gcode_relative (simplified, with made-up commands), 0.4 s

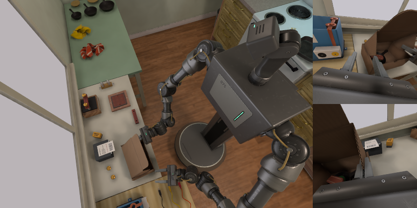R 609 -151 111, 98 -5 -20, -5 -100 -2, 2. L 554 121 156, 86 -37 -35, -42 -91 -8, 47. Base. Camera 533 173 1220, -15 -42 -90, -90 42 -4

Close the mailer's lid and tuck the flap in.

T1 G91 G1 X0.0 Y0.0 Z0.0 A0.0 B0.0 C0.0 S0.0
T2 G91 G1 X31.1 Y-2.6 Z52.1 A4.2 B5.0 C-15.1 S92.3
